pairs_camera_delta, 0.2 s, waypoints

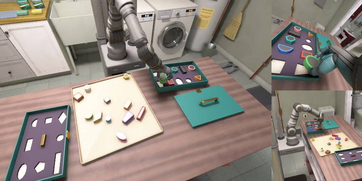R 156 -76 764, 3 45 89, 97 20 -14, 35, tips 13 15 105, 20 62 105, 6 62 105. Base. Camera 1478, 2 -65 -76

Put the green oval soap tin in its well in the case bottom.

position x=+90 y=-9 z=+36 rotation rx=+0.4 ry=-11.4 rz=-14.1 grip=-14 thumb thumb_x=+1 thumb_y=+13 thumb_z=-2 index index_x=-1 index_y=-7 index_z=-1 middle middle_x=+0 middle_y=-7 middle_z=-2 | base forward=+0 left=+1 turn_left=+0.0
